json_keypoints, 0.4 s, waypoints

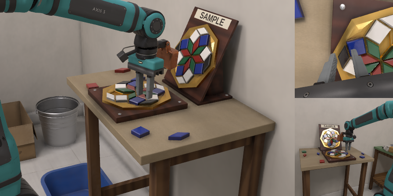R 509 73 70, -3 0 -100, -31 95 1, 31. Camera -67 -995 579, 44 80 -40, 88 -48 1
{"arm": {"points": [513.0, 73.5, 189.9, 517.3, 49.5, 69.7, 501.4, 97.5, 70.2]}}

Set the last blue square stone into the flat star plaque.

{"arm": {"points": [431.3, -49.2, 173.6, 438.0, -73.5, 53.6, 425.1, -24.5, 53.7]}}
